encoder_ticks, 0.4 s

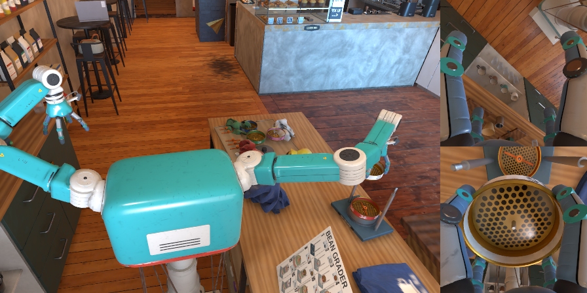R joints 90 139 -96 71 -76 98 -11, 59 -781 328, 1 1 -100, -77 64 0, 113, tips 0 -63 125, 63 0 125, 0 63 125, -63 0 124. L joints 102 92 -61 108 -57 115 -42, 333 373 462, 0 0 -100, 0 -100 0, 126, tips 0 73 123, 73 0 123, 0 -73 123, -73 0 123. Torso joints 537. Base. Camera -697 8 1073, 79 -18 -59, -21 -98 2
3074,3633,961,2853,1179,3168,1921,113,0,-63,125,63,0,125,0,63,125,-63,0,124,3214,3094,1352,3275,1398,3354,1568,126,0,73,123,73,0,123,0,-73,123,-73,0,123,537,0,0,2048

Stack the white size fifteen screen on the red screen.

3117,3641,878,2811,1159,3124,1852,98,0,-24,122,4,-4,115,-1,4,116,-5,-4,114,3212,3095,1352,3276,1397,3353,1567,126,0,73,123,73,0,123,0,-73,123,-73,0,123,538,0,0,2048
